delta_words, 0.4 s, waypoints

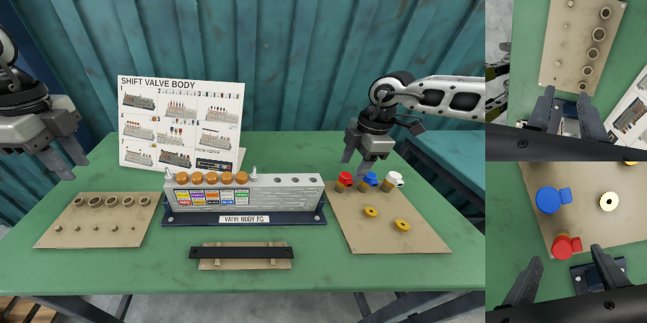R 293 337 377, 0 100 0, 1 0 -100, 63. L -326 240 271, 0 100 1, -1 -1 100, 30. Base. Head -8 40. Camera 441, 0 64 77, 100 0 0

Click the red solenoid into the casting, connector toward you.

R down 42 tipright 1 L right 0
